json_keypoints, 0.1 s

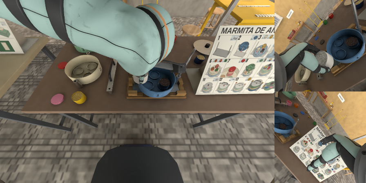R 399 -412 337, -1 0 -100, 99 17 -1, 81, tips 13 -10 103, 18 89 104, 3 90 105. L 442 -13 182, 0 1 -100, -100 -4 0, 48, tips 13 -7 105, 17 -68 105, 4 -67 105. Base. Head 0 43. Camera 220 -2 435, 51 0 -86, 0 -100 0
{"right": {"points": [400.3, -411.5, 457.0, 349.8, -419.9, 337.4, 449.1, -403.2, 336.7], "thumb": [12.7, -10.5, 103.3], "index": [17.8, 89.1, 104.2], "middle": [3.4, 89.7, 105.2]}, "left": {"points": [442.2, -14.5, 301.8, 408.2, -14.7, 181.8, 475.8, -12.0, 181.7], "thumb": [12.5, -7.5, 104.5], "index": [17.5, -68.0, 105.2], "middle": [3.5, -67.3, 105.0]}, "base": [0.0, 0.0, 0.000], "head": [0.000, 0.750]}

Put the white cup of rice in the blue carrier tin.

{"right": {"points": [400.6, -411.2, 457.1, 350.1, -419.6, 337.5, 449.3, -402.9, 336.7], "thumb": [12.6, -10.3, 103.3], "index": [17.8, 89.0, 104.3], "middle": [3.4, 89.6, 105.3]}, "left": {"points": [477.0, -43.4, 287.1, 450.9, -44.0, 167.0, 503.6, -42.7, 167.1], "thumb": [13.3, -19.5, 103.7], "index": [17.1, -59.4, 104.3], "middle": [3.7, -63.6, 104.3]}, "base": [-0.1, 0.2, 0.000]}
